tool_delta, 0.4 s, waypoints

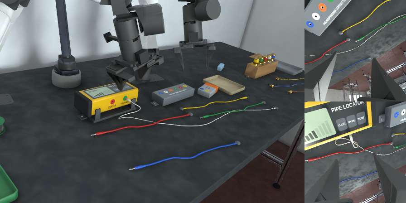R -17 321 757, 31 94 13, 68 -32 66, 75. L 191 297 889, 23 94 -27, 96 -27 -11, 75. Camera 448, 7 45 89, 99 -15 0

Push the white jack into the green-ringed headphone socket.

R492507478509495500500
